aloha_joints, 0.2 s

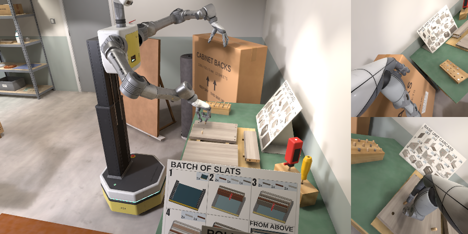R joints 48 60 -81 111 20 -52 80, 625 -235 803, 2 0 -100, 99 14 2, 4, tips 16 35 134, 17 64 134, 6 47 81, -11 43 71. L joints 83 77 -66 111 86 -74 46, 648 296 1157, -17 0 -99, -97 17 17, 104, tips 9 10 133, 25 -112 135, 6 -113 135, -11 -113 131. Torso joints 858. Base. Camera 775 -1576 1509, -21 87 -45, 97 22 -3
[1.454, 1.339, -1.144, 1.941, 1.501, -1.295, 0.811, 1.00, 0.009, 0.010, 0.133, 0.025, -0.112, 0.135, 0.006, -0.113, 0.135, -0.011, -0.113, 0.131, 0.842, 1.052, -1.408, 1.933, 0.348, -0.902, 1.393, 0.04, 0.016, 0.035, 0.134, 0.017, 0.064, 0.134, 0.006, 0.047, 0.081, -0.011, 0.043, 0.071, 0.858, 0.000, 0.000, 0.000]

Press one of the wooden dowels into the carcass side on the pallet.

[1.456, 1.335, -1.144, 1.934, 1.503, -1.298, 0.808, 1.00, 0.009, 0.010, 0.133, 0.025, -0.112, 0.135, 0.007, -0.113, 0.135, -0.011, -0.113, 0.131, 0.839, 1.040, -1.420, 1.916, 0.366, -0.895, 1.384, 0.08, 0.016, 0.035, 0.134, 0.016, 0.070, 0.136, 0.006, 0.047, 0.080, -0.011, 0.043, 0.071, 0.857, 0.000, 0.000, 0.000]
